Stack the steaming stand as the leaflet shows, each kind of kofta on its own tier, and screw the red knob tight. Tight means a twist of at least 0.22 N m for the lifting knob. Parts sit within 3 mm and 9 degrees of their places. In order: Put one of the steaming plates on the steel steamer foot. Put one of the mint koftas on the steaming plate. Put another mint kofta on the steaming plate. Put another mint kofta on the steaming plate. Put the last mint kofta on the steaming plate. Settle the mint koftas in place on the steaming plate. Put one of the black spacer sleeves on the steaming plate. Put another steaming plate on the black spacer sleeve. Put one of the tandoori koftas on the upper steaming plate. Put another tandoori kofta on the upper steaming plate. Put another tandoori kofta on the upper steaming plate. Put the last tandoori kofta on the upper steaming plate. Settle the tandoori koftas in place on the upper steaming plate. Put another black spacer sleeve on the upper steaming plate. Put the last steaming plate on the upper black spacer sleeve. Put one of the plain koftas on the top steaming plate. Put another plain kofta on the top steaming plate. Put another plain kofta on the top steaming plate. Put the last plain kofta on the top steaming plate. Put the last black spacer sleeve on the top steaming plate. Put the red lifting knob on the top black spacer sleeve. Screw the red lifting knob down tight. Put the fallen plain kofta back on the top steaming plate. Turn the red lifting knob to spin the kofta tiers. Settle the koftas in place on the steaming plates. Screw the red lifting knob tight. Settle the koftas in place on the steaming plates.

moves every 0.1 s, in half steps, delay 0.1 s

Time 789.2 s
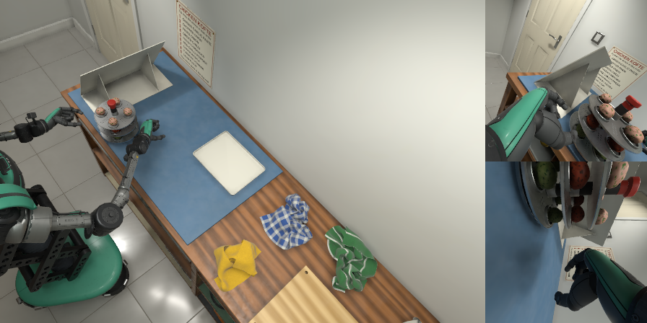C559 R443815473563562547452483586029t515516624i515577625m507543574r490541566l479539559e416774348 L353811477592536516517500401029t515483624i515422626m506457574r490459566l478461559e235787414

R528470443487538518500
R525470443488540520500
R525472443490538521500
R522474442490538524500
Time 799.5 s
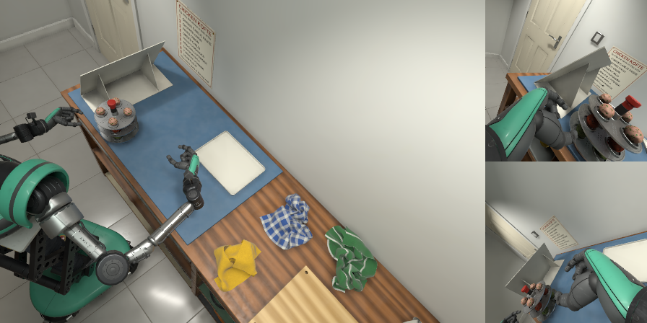C559 R468768417423521560561500579029t515516624i515577625m507543574r490541566l479539559e432765309 L353812477592535516517500401029t515483624i515422626m506457574r490459566l478461559e240795402

L536500491499510501500 B500497527
L536500491500512500500 B500497527
L534498489501512501500 B501497527
L534498492500510500500 B501496527
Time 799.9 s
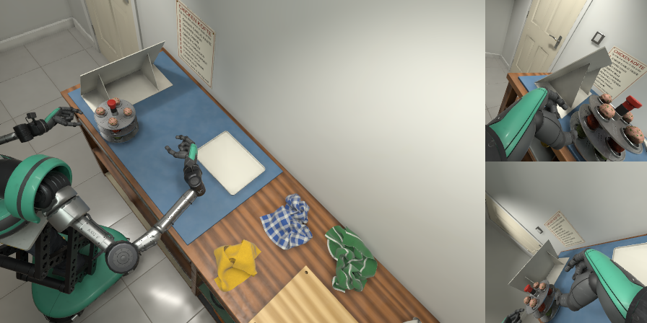C559 R465768428418521554555500584029t515516624i515577625m507543574r490541566l479539559e437765317 L353812477592535516517500401029t515483624i515422626m506457574r490459566l478461559e241795400

L535500494499510501500 B501497527
L535500494500512500500 B501497527
L533498491500512500500 B501497526
L533500491500510500500 B501497526
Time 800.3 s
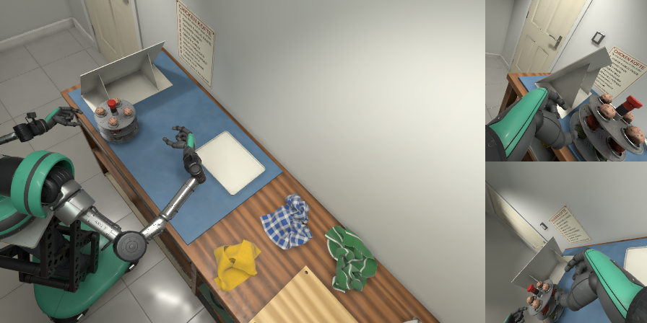C559 R461768438414521547548500588029t515516624i515577625m507543574r490541566l479539559e442765325 L353811477592536516517500401029t515483624i515422626m506457574r490459566l478461559e243795398

L533498491500510500500 B501497525
L531500492500510500500 B501497525
L531500492500510500500e507494527 B500497524
L531500492500510500500e508494526 B500497524
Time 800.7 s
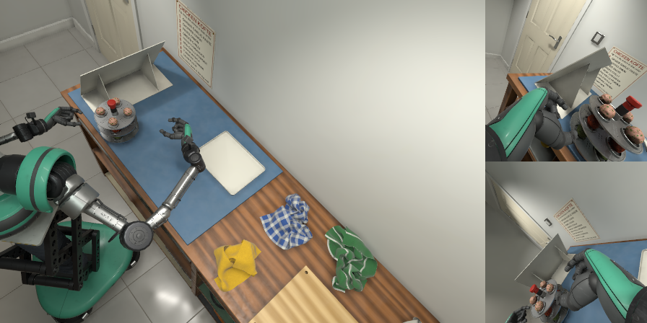C559 R456767447411521541542500591029t515516624i515577625m507543574r490541566l479539559e446765334 L353812477592535516517500401029t515483624i515422626m506457574r490459566l478461559e244795396

L531500492500510500500e508494523 B500497523
L530498494500510500500 B501497523
L530498494500508500500 B501497523
L527500493499508501500 B501497522
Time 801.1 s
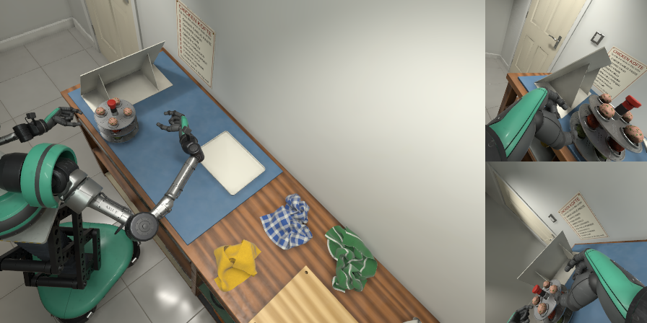C559 R452767455409521535536500593029t515516624i515577625m507543574r490541566l479539559e448765341 L353811477592535516517500401029t515483624i515422626m506457574r490459566l478461559e245794395

L527500493500508500500 B501498521
L527498493500508500500 B501498520
L526500492500508500500 B500498520
L524500493500508500500 B500497519
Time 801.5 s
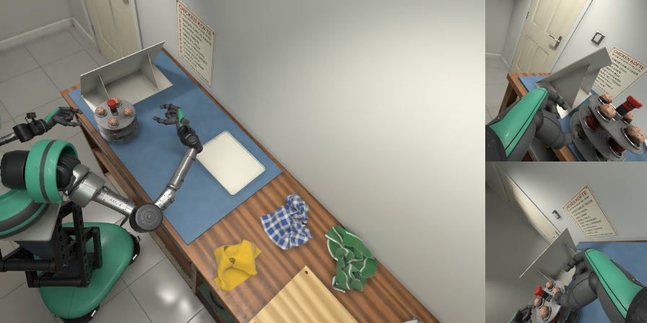C559 R447768463407521529530500595029t515516624i515577625m507543574r490541566l479539559e451765349 L353811477592535516517500401029t515483624i515422626m506457574r490459566l478461559e246793394

L524500493501508501500 B500498519
L523498495500508500500 B501498518
L523500495500508500500 B501498517
L518498496500506500500 B501498516
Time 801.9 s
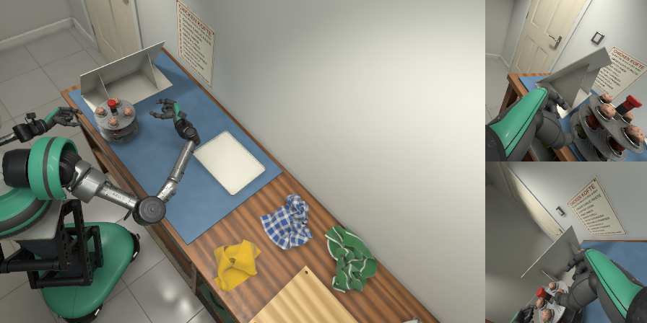C559 R442768469405521525525500597029t515516624i515577625m507543574r490541566l479539559e452765355 L353812476592536516517500401029t515483624i515422626m506457574r490459566l478461559e246793392

L521500496500506500500 B500498515
L518500496500506500500 B500498515
L517498495500506500500 B500498514
L517498495 B500499513
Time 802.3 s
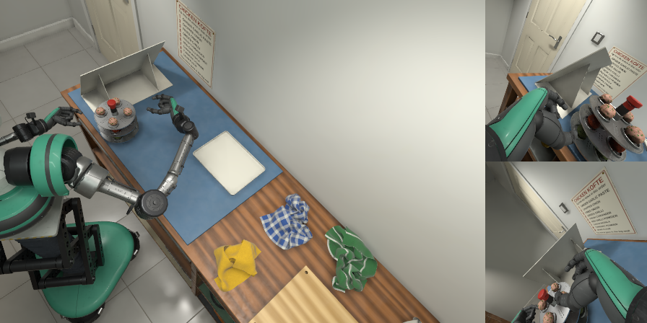C559 R438767474404521520521500598029t515516624i515577625m507543574r490541566l479539559e453765360 L353812477592535516517500401029t515483624i515422626m506457574r490459566l478461559e248792391

L516500496500504500500 B500499511
L511500497500504500500 B501499511
L511500497500504500500 B501498510
L511500497500504500500 B500499509
